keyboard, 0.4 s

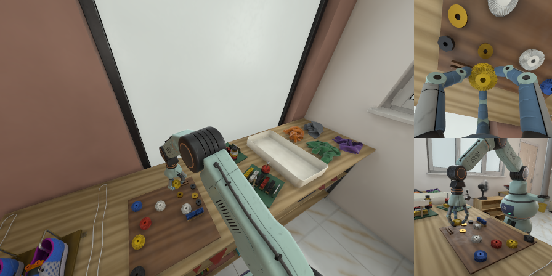R -186 694 512, 0 100 0, -96 0 -28, 47, tips 0 -32 146, 28 16 146, -27 15 146. Base. Camera 780, 0 58 81, 100 0 0

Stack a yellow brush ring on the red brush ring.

> d95 r18 w20 x15
